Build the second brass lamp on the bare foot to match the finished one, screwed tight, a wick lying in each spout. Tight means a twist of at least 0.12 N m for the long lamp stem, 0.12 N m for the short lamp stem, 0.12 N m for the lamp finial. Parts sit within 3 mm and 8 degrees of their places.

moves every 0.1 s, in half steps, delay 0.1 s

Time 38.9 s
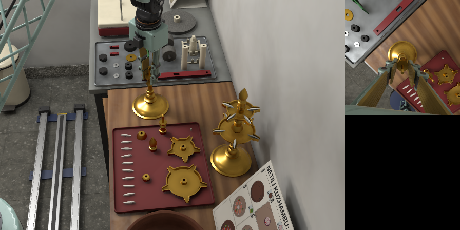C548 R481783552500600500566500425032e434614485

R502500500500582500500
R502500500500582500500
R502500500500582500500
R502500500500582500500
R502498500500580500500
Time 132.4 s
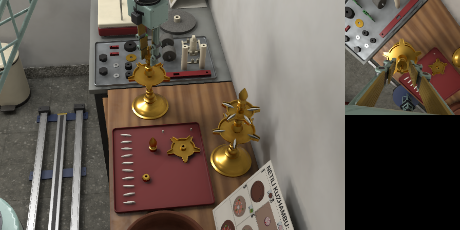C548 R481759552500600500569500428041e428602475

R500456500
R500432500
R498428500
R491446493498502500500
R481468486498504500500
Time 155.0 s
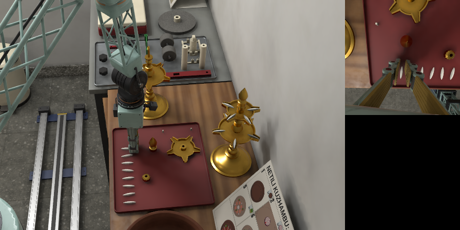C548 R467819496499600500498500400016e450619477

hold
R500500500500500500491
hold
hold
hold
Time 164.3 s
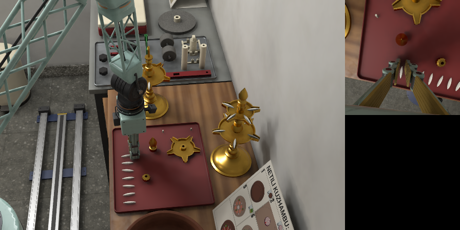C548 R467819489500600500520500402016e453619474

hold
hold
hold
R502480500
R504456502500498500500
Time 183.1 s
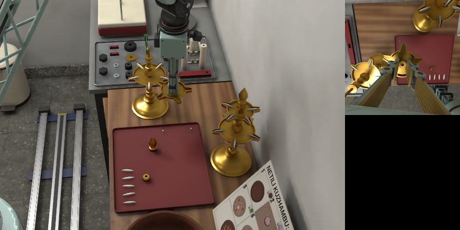C548 R501757515500600500494500400021e439594455

R472408553500484502500
R469412559500484500500
R464424568502484500500
R457440576502484502500
R452464585500486502500
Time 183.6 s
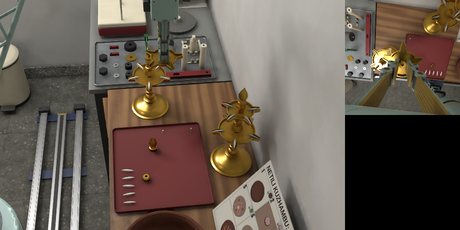C548 R493734531501600500509500400021e427588454

R452488589500486500500
R456514582502486500500
R464528566504488500500
R477536542504492500500
R490534521504496500500
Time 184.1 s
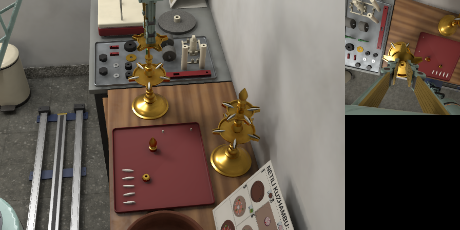C548 R481735551501600498521498402021e422592466

R497520506
R500504500
hold
hold
R500506498
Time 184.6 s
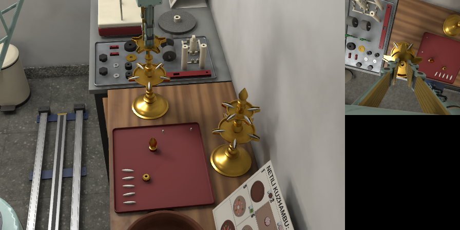C548 R481739552500600500522500402021e422594468

R500512498
R500524500
R500530500
R500534500
R500534500
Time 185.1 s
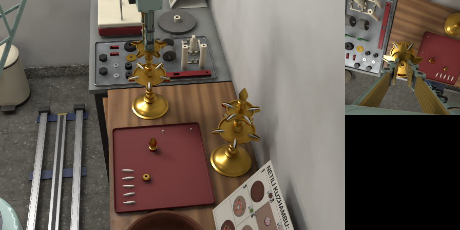C548 R481743552500600500522500402021e424596470

R500536500
R500534500
R500524500
R500512500
R500504500
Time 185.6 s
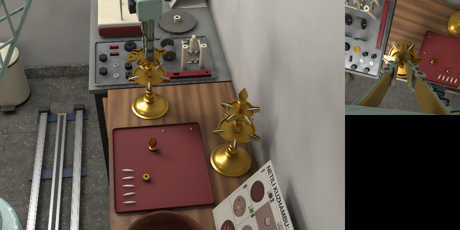C548 R481753552500600500522500402021e426599473

hold
hold
R500502500500500500514
hold
hold
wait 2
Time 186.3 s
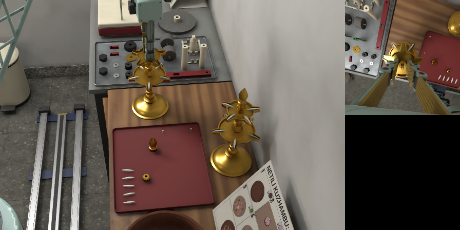C548 R481753552500600500522500402027e426599473

hold
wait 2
R500478500
R500456498
R498430496
R499422490
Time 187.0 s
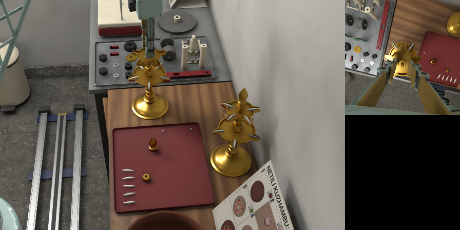C548 R481749552501600500522500402036e425598472

R499436476
R501460458
R501496438
R499524423
R498546413
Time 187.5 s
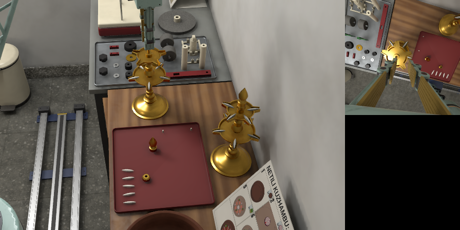C548 R480736544501600501522500402036e421589462

R498556411498500502500
R498560407
R498562409498500500505
R498562411498500500500
R496562411
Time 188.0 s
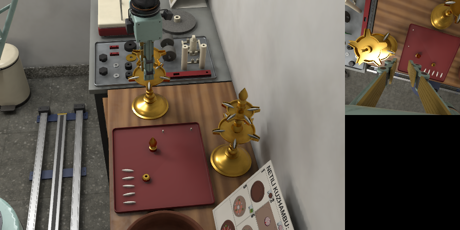C548 R480751520500600501522501402036e424586453

R498564411
R496564411
R496564411
R498566411
R498568415
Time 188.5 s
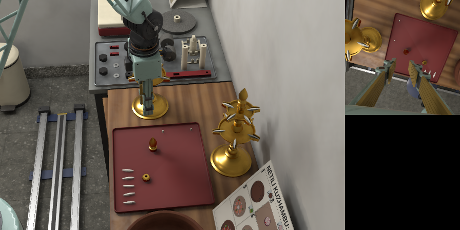C548 R479766498500600501522501402041e431586448

R497570417
R497572419
R497576423
R498582429
R497588437
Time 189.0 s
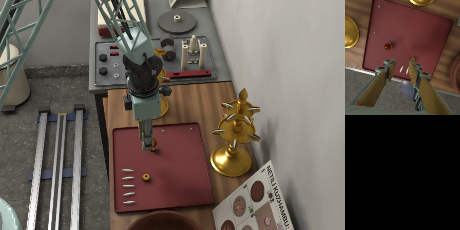C548 R479788474500600501522501402041e445593446

R499584454
R499576470
R498558484
R499542492
R498520496
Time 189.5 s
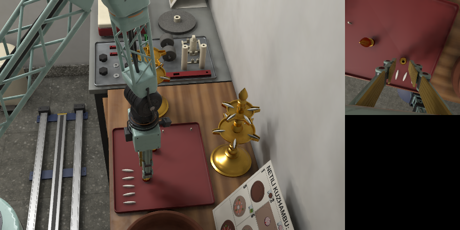C548 R478809463500600500522501402041e461608450

R500506498
hold
hold
R502526500
R500546500
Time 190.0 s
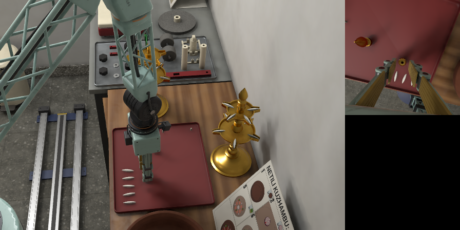C548 R478811462500600500522500402041e463610451

R502542502
R500518500
hold
R500502500
hold
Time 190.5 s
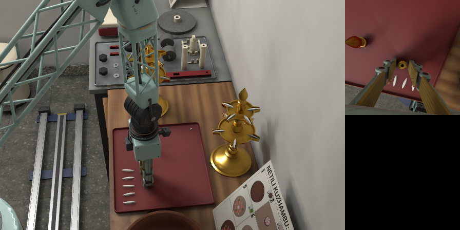C548 R479819462500600500522500402041e467617455

R500500500500500500479
hold
hold
hold
hold
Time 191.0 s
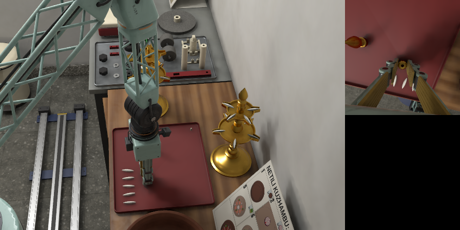C548 R479819463500600500522500402028e467617455

hold
R500480502
R499460506
R499438522
R501428542
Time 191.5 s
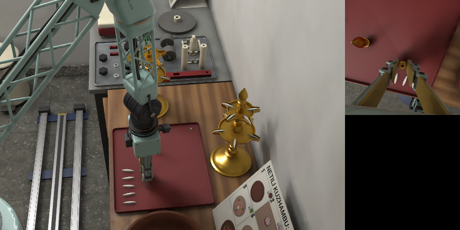C548 R478813463500600500522500402027e465613453

R501420559
R502422569
R502426573
R503426577
R503428577
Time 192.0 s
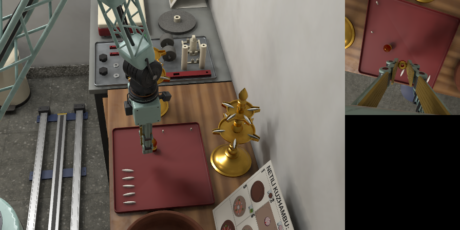C548 R479794478500600499522499402027e448599453

R503428577
R502428575
R502426575
R502428575
R503428577
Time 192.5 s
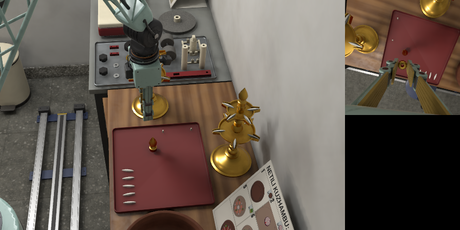C548 R479773500500600499522499402027e434591453

R503430577
R502430575
R504428575
R503426577
R503428577
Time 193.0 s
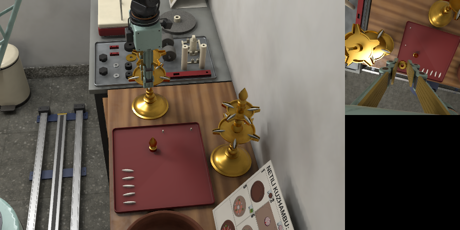C548 R480753520500600499522499402027e425587455

R503430577
R503434579
R503438581
R503454579
R504474575
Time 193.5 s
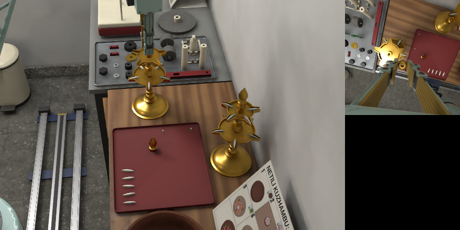C548 R480736538500600499522499402027e421588459

R503506561
R503530543
R503540525
R501536510
R500522502
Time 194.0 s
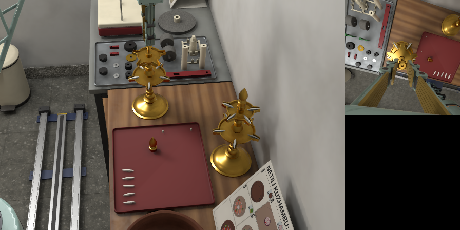C548 R481737552500600499522499402027e423594468

hold
R500500500
hold
hold
hold
R500506500
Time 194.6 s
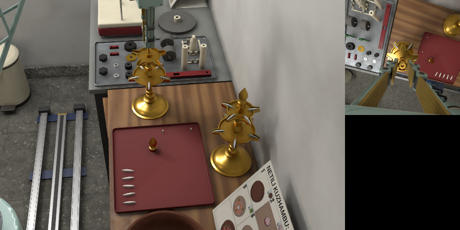C548 R481740552500600500522500402027e423595469

R500512500
R500522500
R500530500
R500534500
R500532500
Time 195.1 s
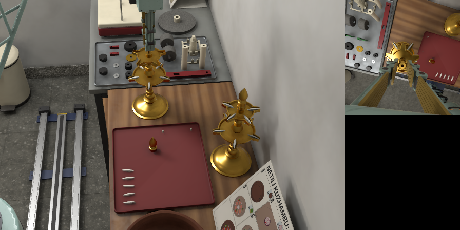C548 R481744552500600500522500402027e424596470

R500522500
R500512502
R500506500
hold
R500500500
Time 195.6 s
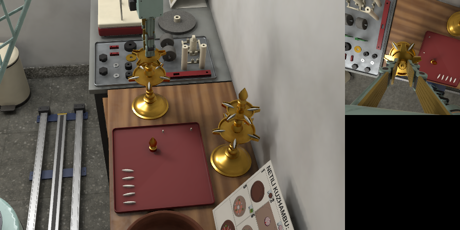C548 R481750552500600500522500402027e426598472

hold
R500500500500500500513
hold
hold
hold
hold
